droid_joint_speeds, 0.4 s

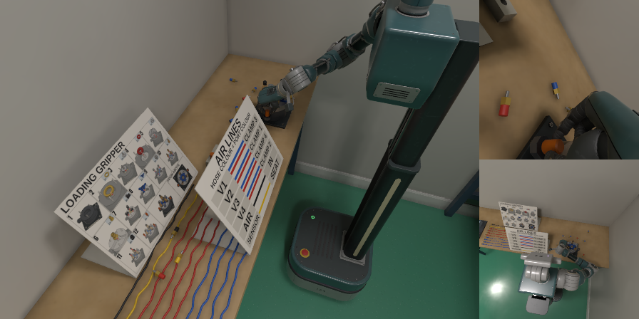R joints 24 38 -63 123 -1 -91 50, 423 -99 79, 4 -31 -95, 99 16 -2, 6, tips 15 32 124, 16 60 125, 7 45 63, -10 42 56, -22 42 51. Torso joints 813. Base. Camera 189 899 884, 23 -64 -73, -94 -33 0

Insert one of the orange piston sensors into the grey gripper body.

[-0.02, 0.00, -0.01, -0.04, -0.02, 0.05, 0.01, 1.00, 0.000, 0.000, 0.000, 0.000, 0.000, 0.000, 0.000, 0.000, 0.000, 0.000, 0.000, 0.000, 0.000, 0.000, 0.000, 0.001, 0.000, 0.000, 0.000]
